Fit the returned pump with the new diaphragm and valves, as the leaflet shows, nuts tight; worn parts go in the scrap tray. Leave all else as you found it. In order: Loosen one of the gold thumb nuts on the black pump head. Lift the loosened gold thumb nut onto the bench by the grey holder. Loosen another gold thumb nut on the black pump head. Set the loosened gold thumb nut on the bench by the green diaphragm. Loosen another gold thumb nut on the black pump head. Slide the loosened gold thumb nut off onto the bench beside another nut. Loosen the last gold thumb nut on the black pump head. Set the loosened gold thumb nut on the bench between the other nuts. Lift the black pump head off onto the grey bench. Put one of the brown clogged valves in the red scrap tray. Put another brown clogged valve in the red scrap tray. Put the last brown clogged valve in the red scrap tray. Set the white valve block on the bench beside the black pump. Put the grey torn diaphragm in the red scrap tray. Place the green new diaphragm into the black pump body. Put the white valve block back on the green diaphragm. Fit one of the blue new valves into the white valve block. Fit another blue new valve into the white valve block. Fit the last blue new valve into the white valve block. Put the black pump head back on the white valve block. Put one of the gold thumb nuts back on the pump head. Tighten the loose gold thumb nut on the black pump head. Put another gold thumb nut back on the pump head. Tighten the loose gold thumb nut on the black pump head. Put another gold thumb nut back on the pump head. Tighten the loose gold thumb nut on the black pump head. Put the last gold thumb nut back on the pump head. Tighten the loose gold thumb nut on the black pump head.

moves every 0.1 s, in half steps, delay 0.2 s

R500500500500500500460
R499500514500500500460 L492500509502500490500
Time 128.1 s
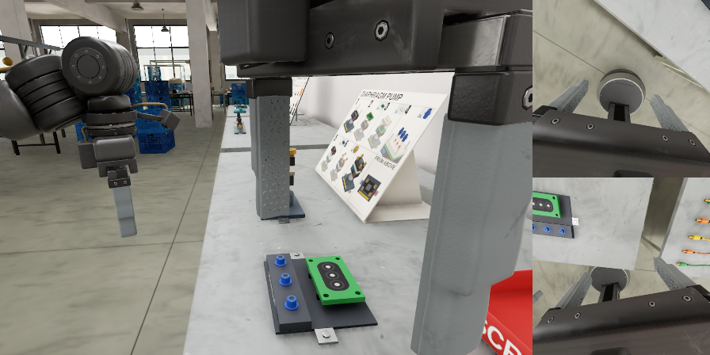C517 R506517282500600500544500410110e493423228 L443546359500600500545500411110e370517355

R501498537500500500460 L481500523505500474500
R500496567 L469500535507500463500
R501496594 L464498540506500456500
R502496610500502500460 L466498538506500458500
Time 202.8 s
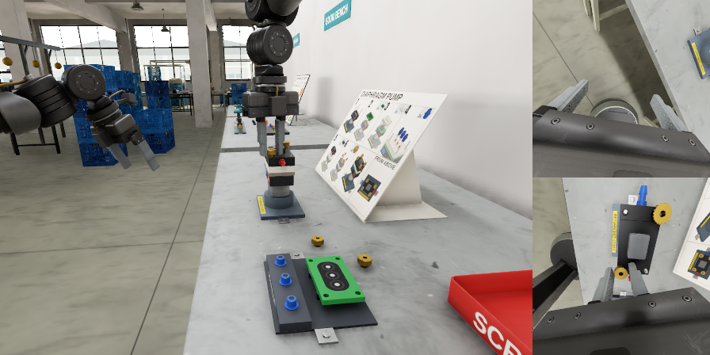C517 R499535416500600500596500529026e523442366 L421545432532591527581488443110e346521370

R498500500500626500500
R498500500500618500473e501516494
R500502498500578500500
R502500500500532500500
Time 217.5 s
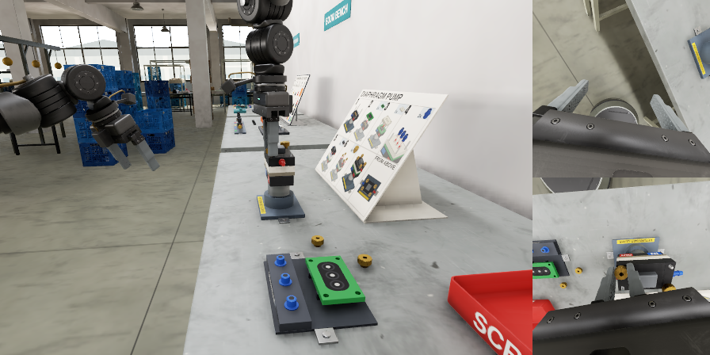C517 R499534416500600499462501592020e519427371 L420545432532591527581488443110e346521370

R502498500500374500500e502500498 Le500506500
R500498502500374500500e502502498 Le498504500
R500498502500374500500e500498500 Le502498500
R500498502502372500500e500498500 Le498500500
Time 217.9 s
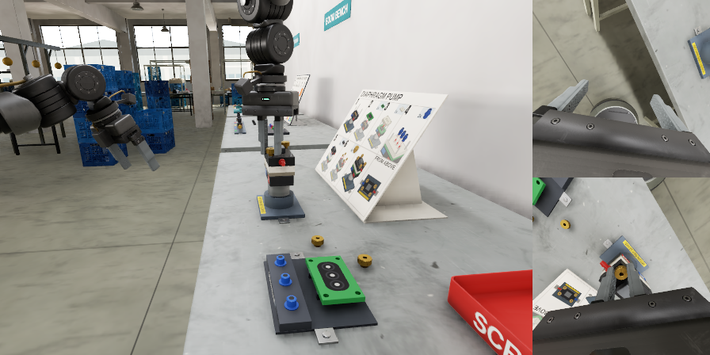C517 R499534416500600500404500528020e519427371 L420545432532591527581488443110e346521370

R500498502500372500500e502500498 Le500500500
R500498502500372500500e500500500
R500498502500374500500e500498500 Le500498498
R500498500500372500500e500498500
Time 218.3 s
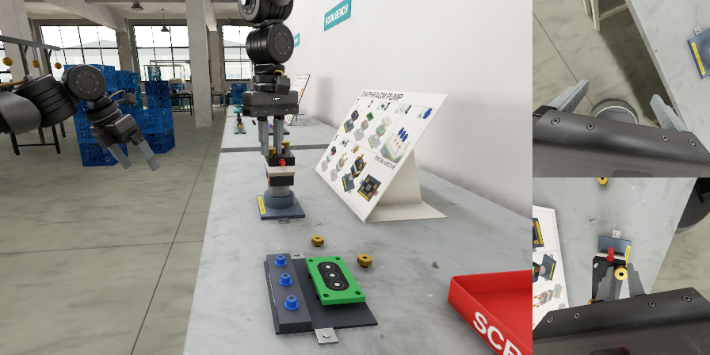C517 R499534416500600500418500442020e519427371 L421545432532591527581488443110e346521370

R498498500500372500500
R498498500500382502510
R498498500500422500506
R500498500500470500500
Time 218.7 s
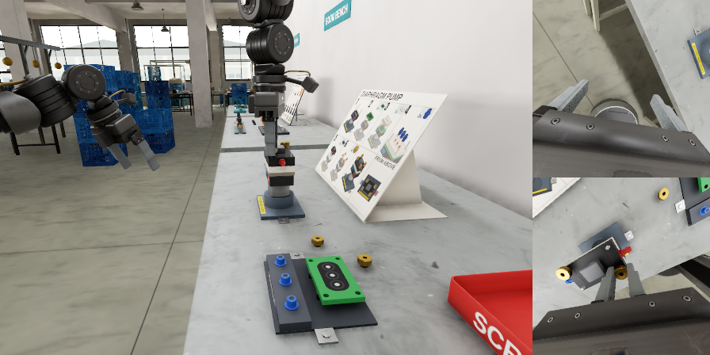C517 R500534416500600500494500400020e519426371 L421545432532591527581488443110e346520370

hold
R502500500500508500500
R500500500500548500500
R500500500500594500500
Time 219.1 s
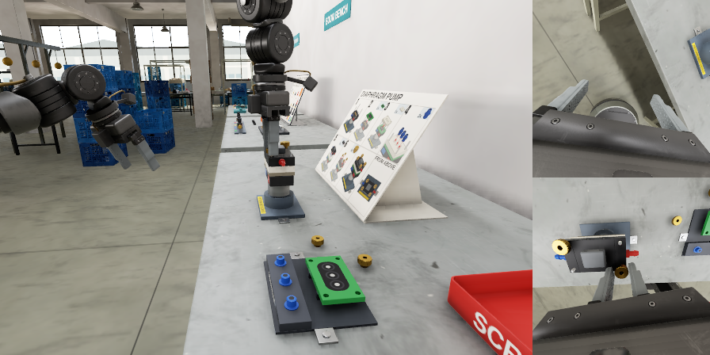C517 R499534416500600500528500404026e517423373 L421545432532591527581488443110e346520370

R500500498500620500500
R500500498500624500500
R500502500500626500500
R500500500500624500500
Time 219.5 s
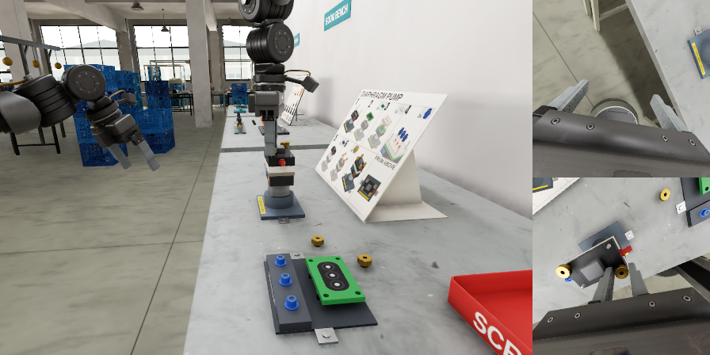C517 R499534416500600500475500403026e520427371 L421545432532591527581488443110e346520370

R500500500500624500500
R500500500500624500500
R500500500500624500500
R500500500500624500500
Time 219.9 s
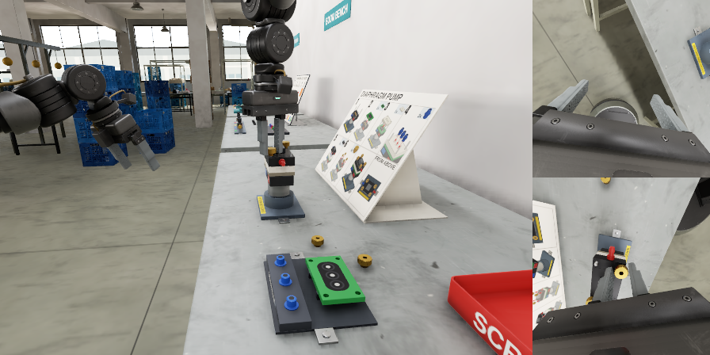C517 R499534416500600500409500458026e522434368 L421545432532591527581488443110e346520370

R500500500500624500500
R500500500500626500500e500520498
R498500500500626500500e500506500
R500500500500624500500e500498502
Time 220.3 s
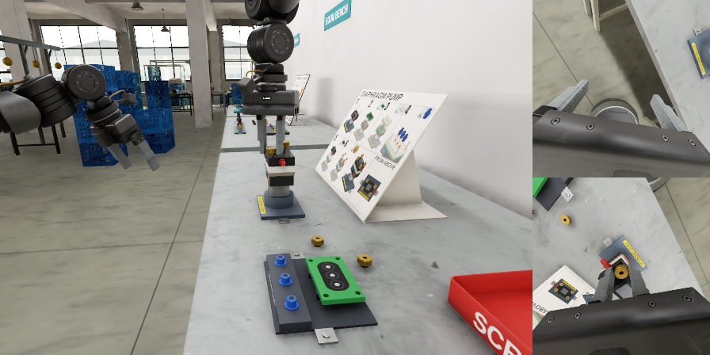C517 R500534416500600500410500543026e523440366 L421545432532591527581488443110e346520370

R500500500500624500500e497502504
R500500500500624500500e497494506
R498500500500624500500
R500500500500616500474e500498500
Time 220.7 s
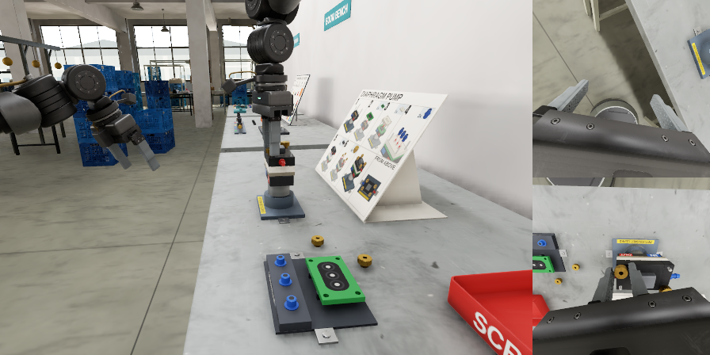C517 R500534416500600500476500597026e523441366 L421545432532591527581488443110e346521370

R500500498500576500500
hold
R500500500500506500500
R500500500
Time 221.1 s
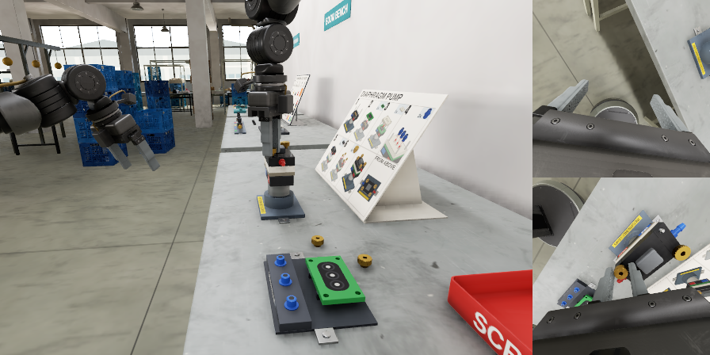C517 R499534416500600500549500587025e523441366 L421545432532591527581488443110e346521370

hold
R500500500500492500500
R500498500500452500500
R500498500500410500500e496474511
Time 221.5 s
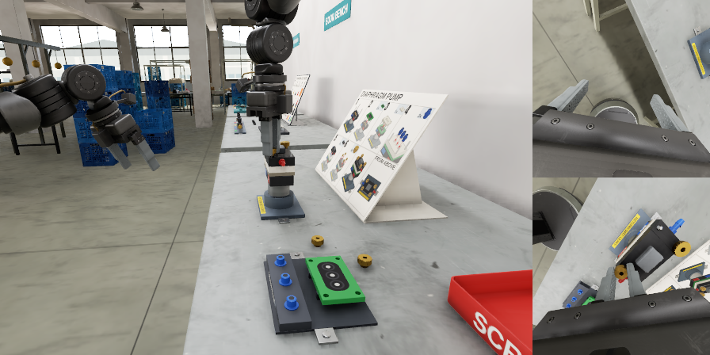C517 R499534416500600500551500586020e523441366 L421545432532591527581488443110e346521370

R500498500500384500500
R500498500500380500500
R500498500498380500500
R500496500500380500500
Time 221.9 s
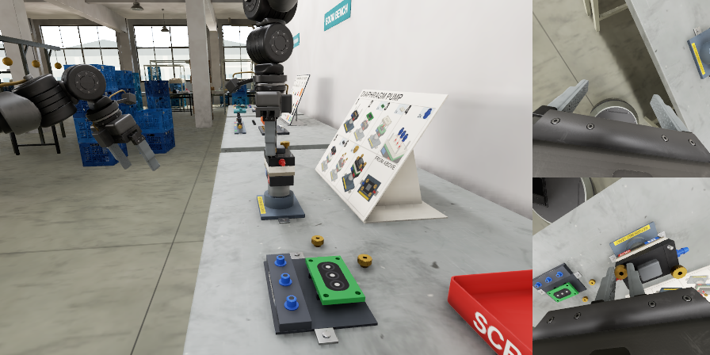C517 R499534416500600500501500600020e523437367 L421545432532591527581488443110e346521370

R500496500500382500500e492468513
R500496500500382500500
R500496500500378500500
R500494500500378498500
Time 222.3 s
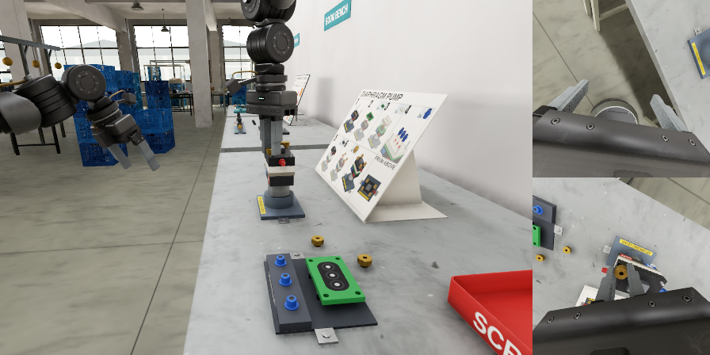C517 R499534416500600500426500567020e521432369 L421545432532591527581488443110e346521370

R500494500500380500500
R500494500500382500500e497490504
R500494500500380498500e502498500
R500494500500380500500e503500496 Le502504500
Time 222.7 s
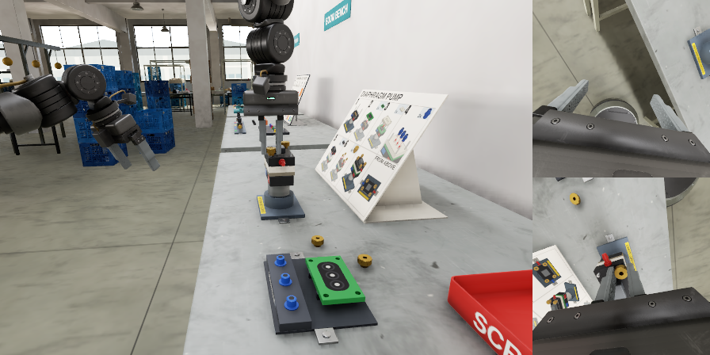C517 R499534416500600500401500488020e519426371 L421545432532591527581488443110e347521370

R500494500500380500500e500496498 Le502502500
R500496500500380500500e500496500
R500500500500378500500e500500500
R498500500500388500500
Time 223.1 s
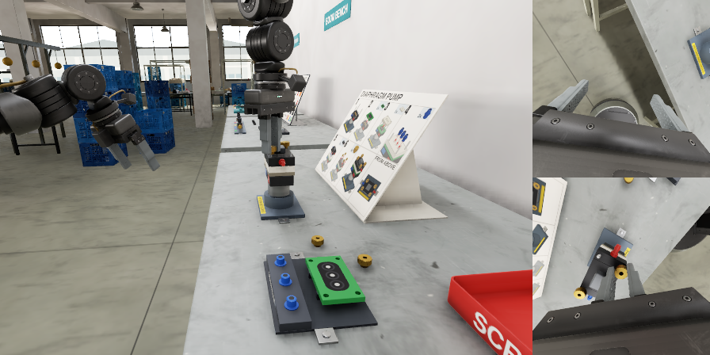C517 R499533416500600500443500418020e519426371 L421545432532591528581488443110e347521370

R500500500500428500500
R500498498500470500500
hold
hold
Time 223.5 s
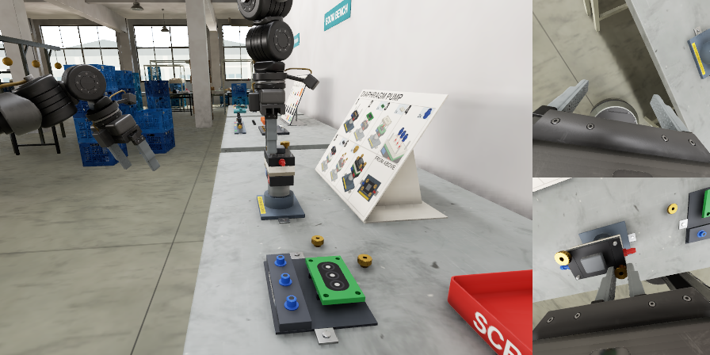C517 R499533416500600500512500401020e518424372 L421545432532591527581488443110e347521370

R500500500
R505492497500508500500
R512478490500524500500
R529480477500552500500
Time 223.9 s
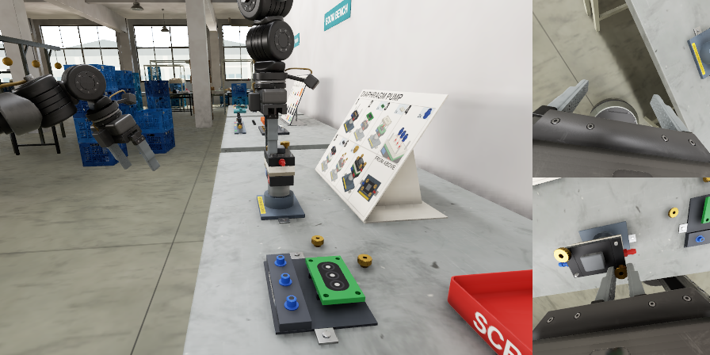C517 R500533416500600500515500401020e519424371 L421545432532591527581488443110e347521370

R546500462500584500500
R560524450500606502500
R567540447500614502500
R567550447500616500500
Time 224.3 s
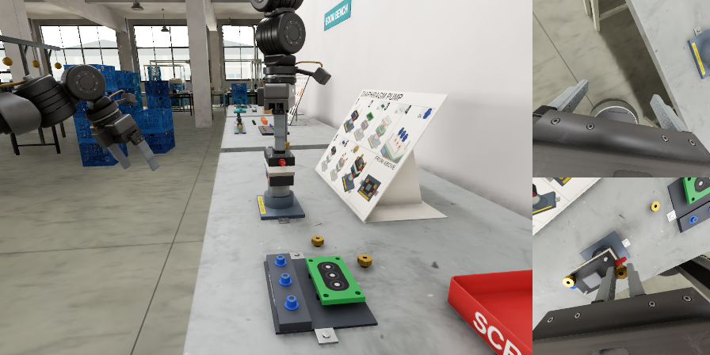C517 R506531410500600500471500404020e524424366 L420545432532591527581488443110e347521370

R565554447500616500500
R563556449500618500500
R565558449500616500500
R565560447500616498500
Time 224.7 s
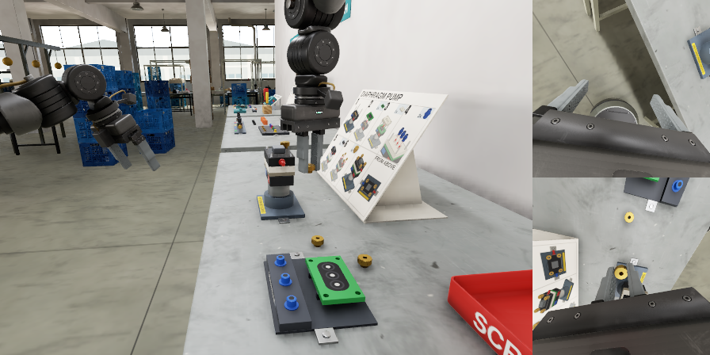C517 R520541400499600500410500456020e534435353 L421545432532591527581488443110e347521370

R565560447500616500500
R565560449500618500500
R565560449500618500500
R565560449500616498500e502548456
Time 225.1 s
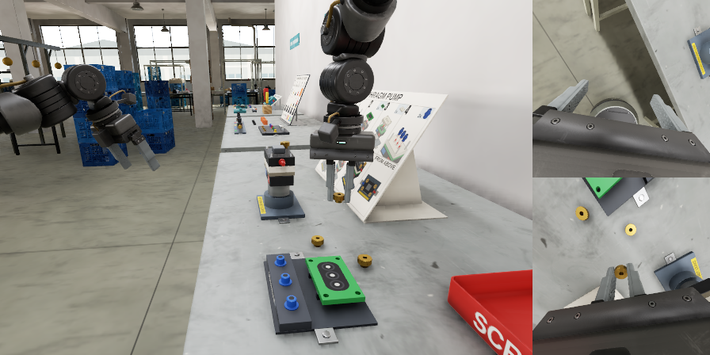C517 R533554389499600500407499537020e540447341 L421545432532591527581488443110e347521370

R563558449500612498500
R555550455500598500500
R541536465500574500500
R524520482500546498500
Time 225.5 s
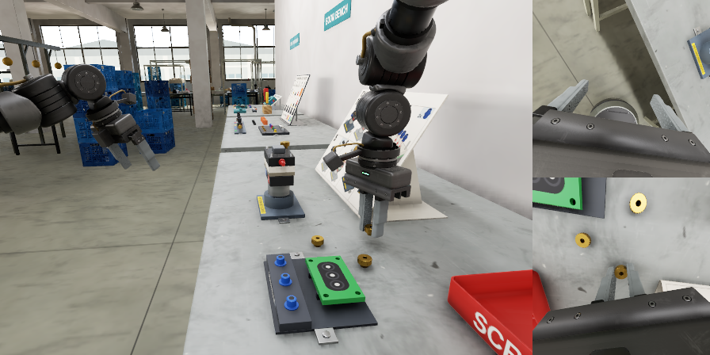C517 R546566379500600500462500593020e540457332 L421545432532591527581488443110e347521370

R509510494
R502504500500506500510
hold
hold
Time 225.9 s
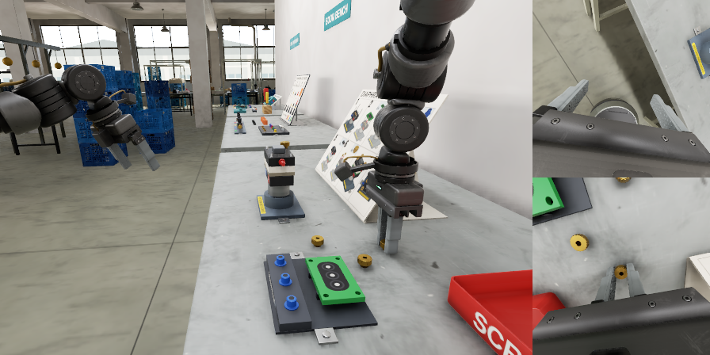C517 R551570376500600500490500599020e540462329 L421545432532591527581488443110e347521370

hold
hold
R498498500
hold
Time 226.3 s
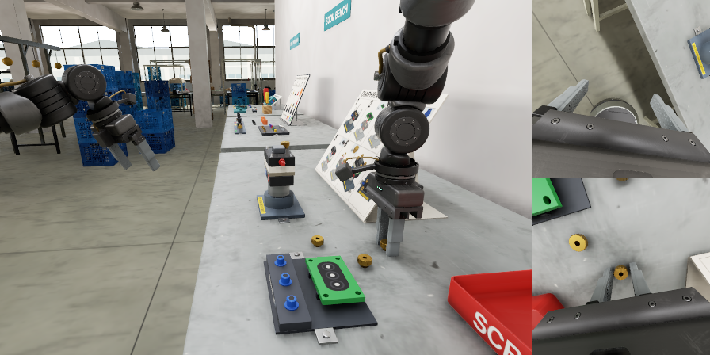C517 R551570376500600500490500600030e539462329 L421545432532591527581488443110e346521370

hold
hold
R500474502
R497448506500504500500
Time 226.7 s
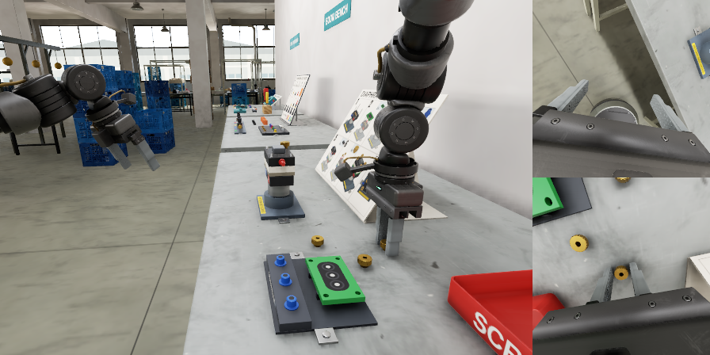C517 R551570376500600500490500600030e540462329 L421545432532591527581488443110e346521370

R486432522500528500500
R470434541500554500497
R455436567500584500500
R444442583498604502500
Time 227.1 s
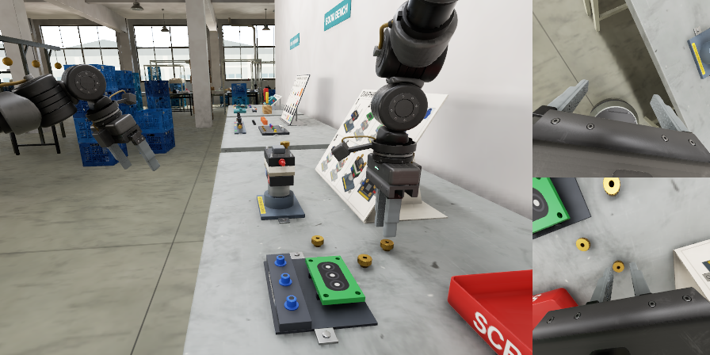C517 R549560378500600501503499600030e542458327 L421545432532591528581488443110e347521370

R438444592498616502500e471492576
R438444592498618500500e468478584
R438442592500618500500e469454590
R438442592500620500500e462442593
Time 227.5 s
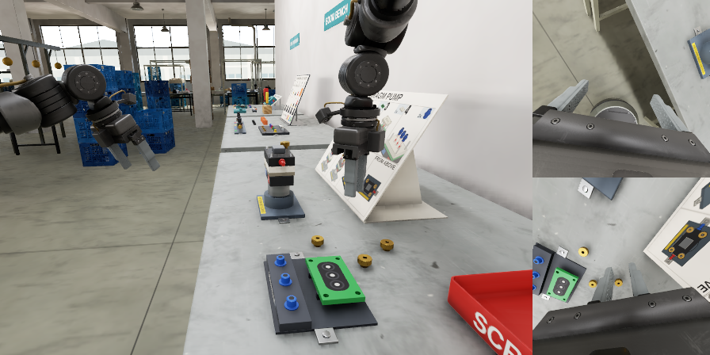C517 R538548395500600500569500573027e539456337 L421545432532591527581488443110e346521370

R438442590500620500500e454442593
R438442592500620500500e444446591
R438442592500618502500e436446590
R438444590500616502500e427448586
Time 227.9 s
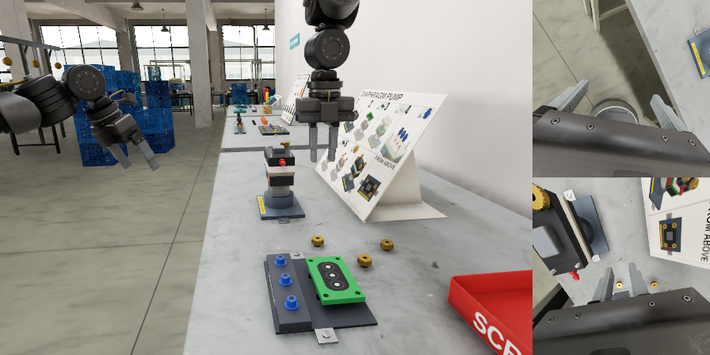C517 R525536413500600500600500497027e531446356 L421545432532591528581488443110e347521370

R441444589500614500500e418462580
R446454579500604498500e413484571
R458488559500578500500e423508555
R475524534500548500500e440524536
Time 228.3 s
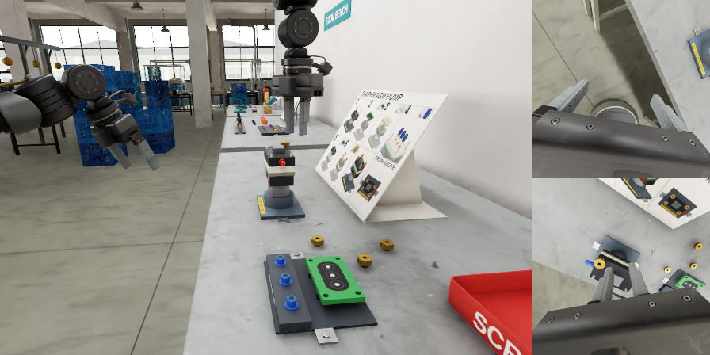C517 R513525432500600500567500426027e516436373 L421545432532591528581488443110e346521370

R491550515500522500500
R499556506
R502548500
R500530498500498500473
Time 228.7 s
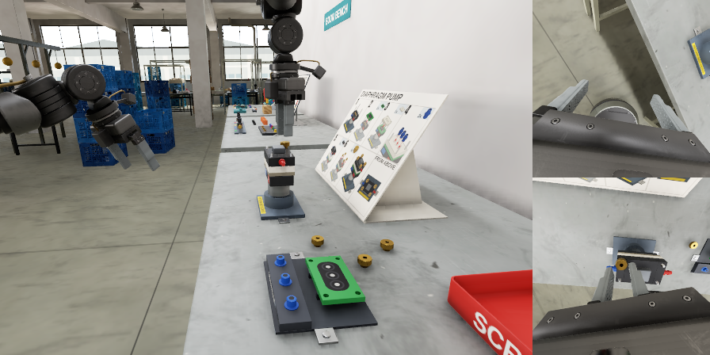C517 R508529439500600500541500409027e502440382 L421545432532591527581488443110e347521370

R500514500
hold
R502500500502500498500
hold
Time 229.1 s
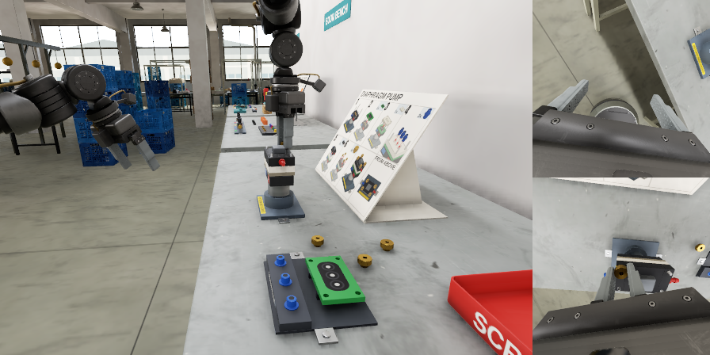C517 R508535438499600499542500409021e498445383 L421545432532591527581488443110e347521370

hold
R500500500500500500500
hold
hold
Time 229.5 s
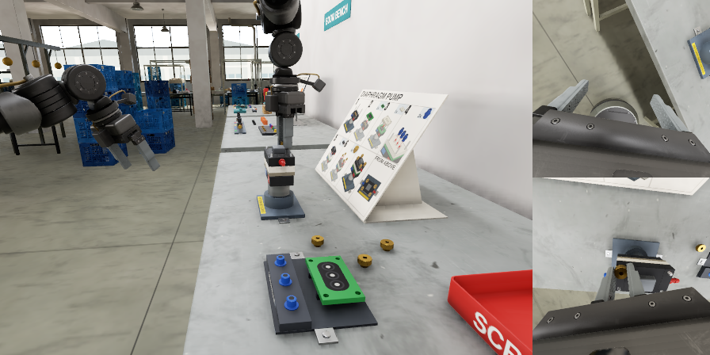C517 R508535438500600500542500409020e499445382 L421545432532591527581488443110e347521370

R500500500500452500500
R500500500500402500500
R500500500500376500500
R500500502500374500500e504474503
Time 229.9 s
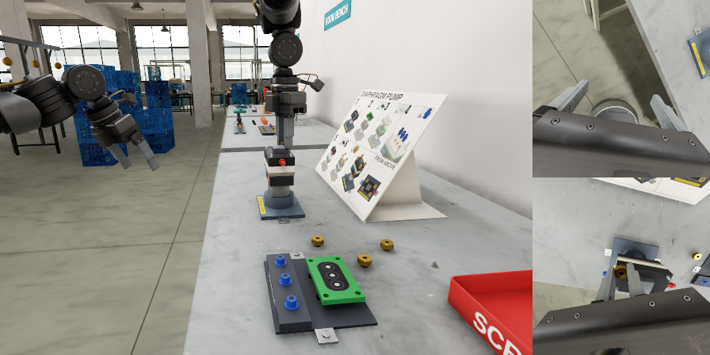C517 R508535438500600500560500420020e499444382 L421545432532591527581488443110e347521370

R500500502500372500500
R500500502500372500500
R500500500500374500500e504486501
R500500500500374500500
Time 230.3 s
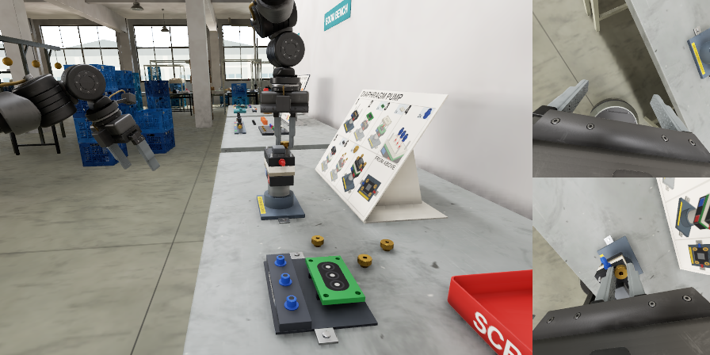C517 R508535438500600500600500497020e500440383 L421545432532591528581488443110e347521370

R500500500500374500500e500498500
R500500502500374500500e496504499
R500500502500374500500e498502500
R498500500500372500500e500500500
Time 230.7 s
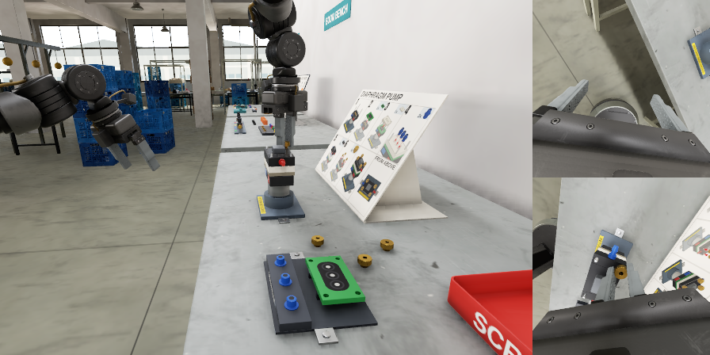C517 R508535438500600500566500575020e501437383 L421545432532591527581488443110e347521370

R498500500500374500500e502500498
R498500500500374500500e502498498
R498500500500374500500e500500500
R498500500500374500500e500502500
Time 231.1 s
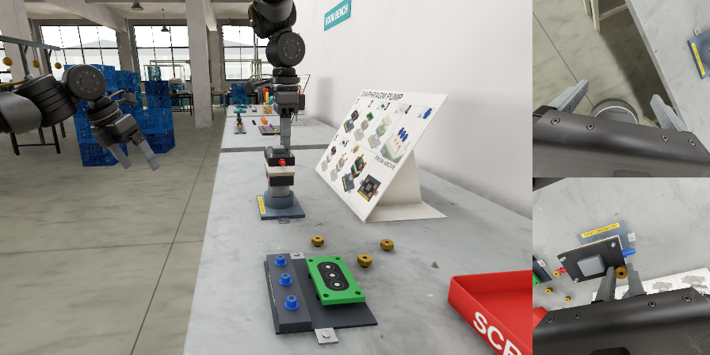C517 R508535438500600500483500598020e501438383 L421545432532591527581488443110e347521370

R498500500500372500500e500500498
R498500500500372500500e500498498
R498500500500374500500e500500500
R500500500500376500500e500500500
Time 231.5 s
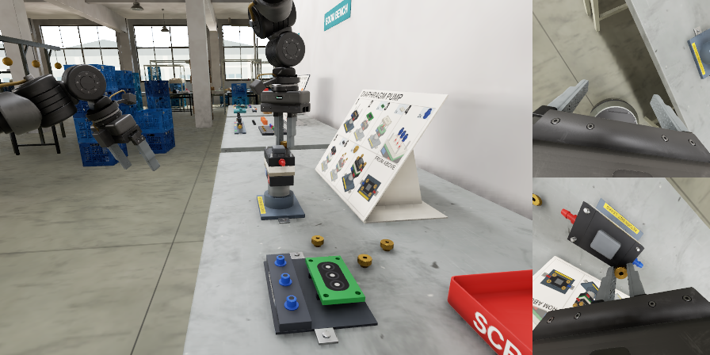C517 R508535438500600500412500548020e501437383 L421545432532591527581488443110e347521370

R500500498500374500500e504500499
R500500498500372500500e504500499
R500500498500374500500e502500500
R500500500500374500500e498498502
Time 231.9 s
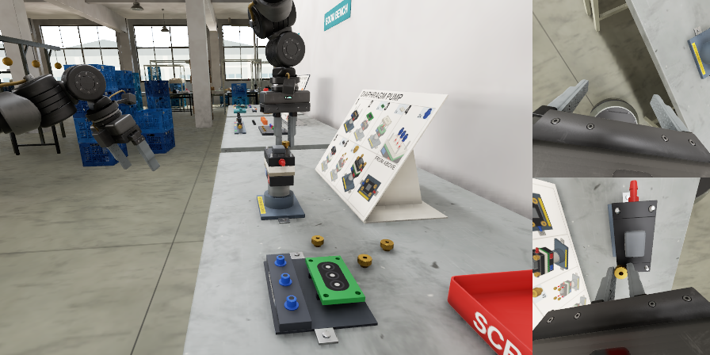C517 R508535438500600500408500462020e501437383 L421545432532591527581488443110e346521370

R500500500500374500500e498496502
R500500500500382500510
R500500500500424500506
R500500500500468500500
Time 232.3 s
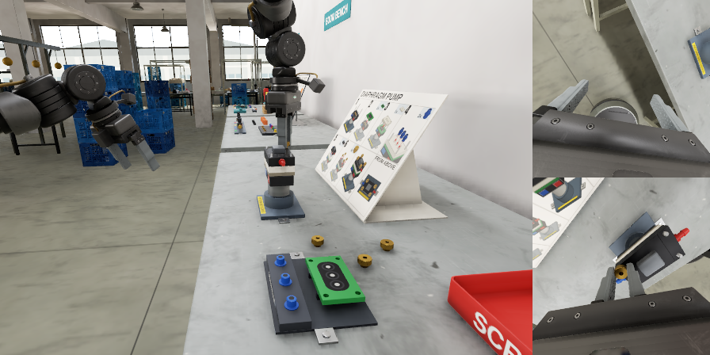C517 R508535438500600500471500404020e501437383 L421545432532591527581488443110e346521370

hold
hold
hold
R500500500500510500500
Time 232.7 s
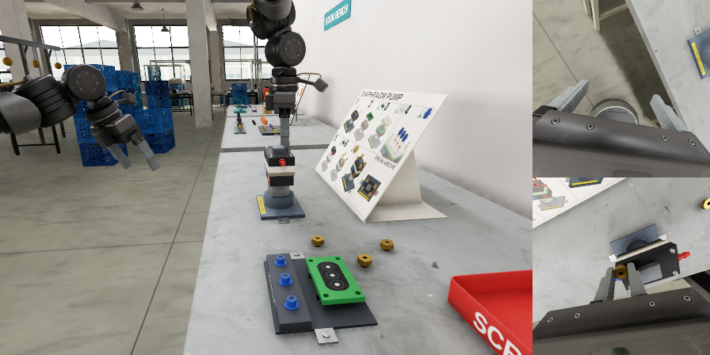C517 R508535438500600500495500400026e501435383 L421545432532591527581488443110e347521370

R500498500500550500500
R500500500500596500500
R502500500500622500500
R500500498500626500500
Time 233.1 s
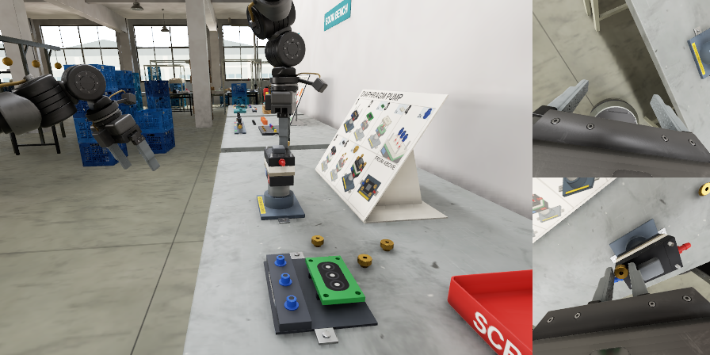C517 R508535438500600500473500404026e501436383 L421545432532591527581488443110e347521370

R500498500500626500500
R498500500500628500500
R500500500500628500500
R500502498500626500500
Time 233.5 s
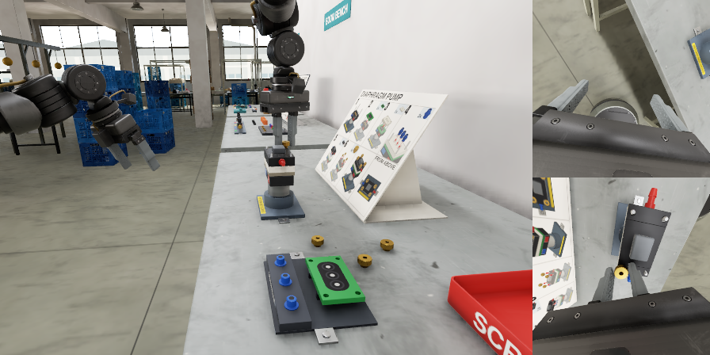C517 R508535439500600500408500461026e501441382 L421545432532591527581488443110e347521370

R500500498500628500500
R500500500500626500500e493508503
R500500500500626500500e495498505
R498500500500626500500e497498504
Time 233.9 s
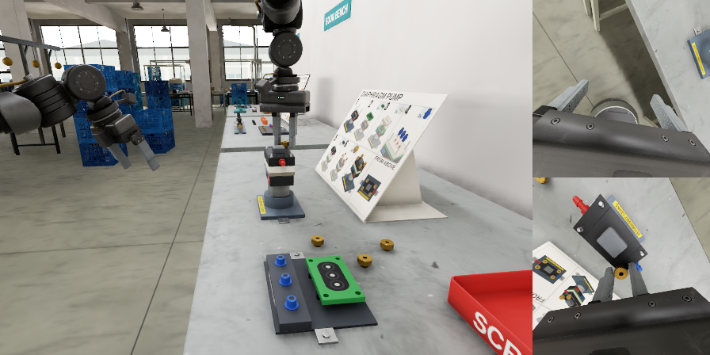C517 R508535438500600501412500548026e500445382 L421545432532591527581488443110e347521370

R498500500500626500500e500500502
R500500500500626500500e498500502
R502500500500628500500e497498504
R500498500500628500500e498498502
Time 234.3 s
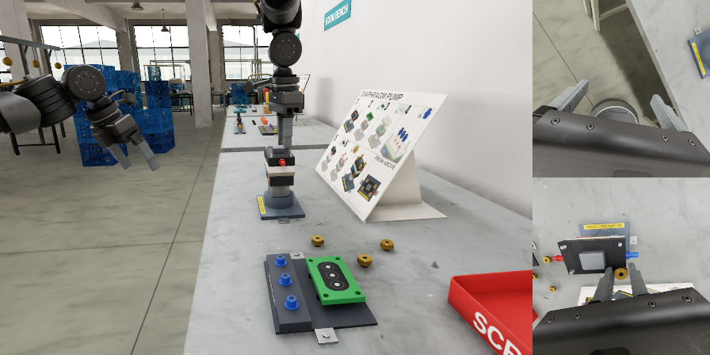C517 R508535438500600500482500598026e499445382 L421545432532591527581488443110e346521370

R498500498500628502500e500502502
R498498498500628502500e500502502
R500500498500628500500e500502502
R500500500500626500500e500500502
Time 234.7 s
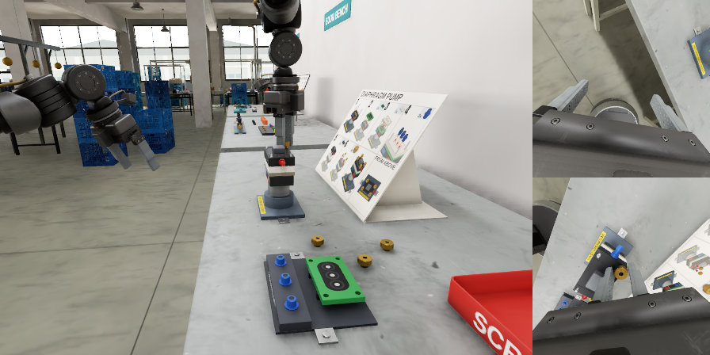C517 R508535438500600500566500575026e499445382 L421545432532591527581488443110e347521370

R500500500500626500500e500498502
R500500500500626500500e500498502
R500500500500628500500e500500500
R500500500500626500500e500500500
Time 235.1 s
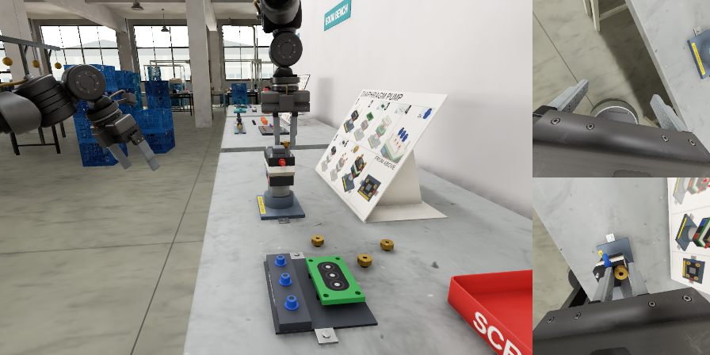C517 R508535438500600500600500495026e499445382 L421545432532591527581488443110e347521370

R500500500500628500500
R500498500500620500474
R500500498500578500500
hold
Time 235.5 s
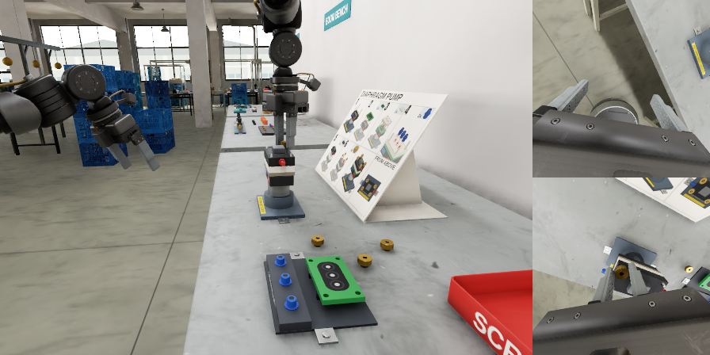C517 R508535439500600500559500419026e498445382 L421545432532591527581488443110e347521370

R500500500
hold
hold
R500500500500452500500
R500500500500402500500
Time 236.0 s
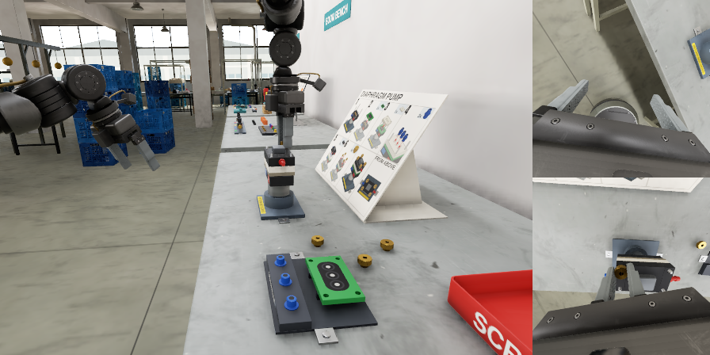C517 R508535438500600500538500408020e498447382 L421545432532591527581488443110e347521370

R500500500500376500500
R500500500500376500500e510476500
R500500500500376500500
R500500500500376500500
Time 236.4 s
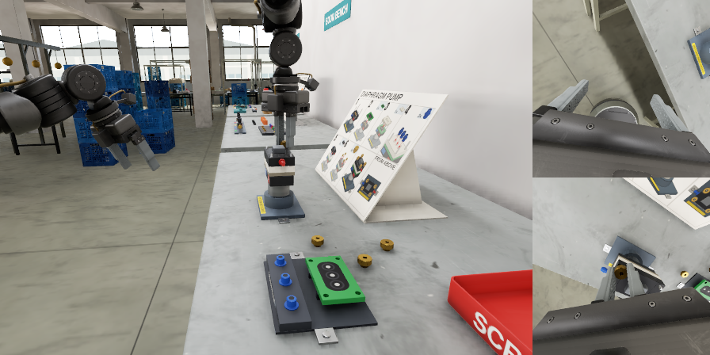C517 R508535438500600500581500441020e499445382 L421545432532591527581488443110e347521370

R500500500500376500500
R500500500500376500500
R500500500500374500500
R500500500500374500500e502488500
